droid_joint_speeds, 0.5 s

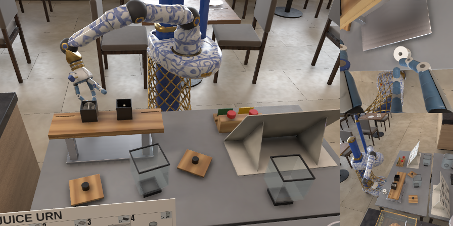R joints 66 67 -38 67 71 83 31, 244 -543 105, 57 18 -80, -67 -46 -58, 78, tips 0 -111 129, 13 8 146, -13 8 146. Torso joints 527. Base. Camera 1359 -664 891, -72 32 -62, 39 92 3

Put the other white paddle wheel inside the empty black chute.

[0.07, 0.19, 0.00, -0.29, -0.01, 0.04, 0.38, 0.45, 0.000, 0.000, 0.000, 0.000, 0.000, 0.000, 0.000, 0.000, 0.000, 0.000, 0.000, 0.000, 0.000]
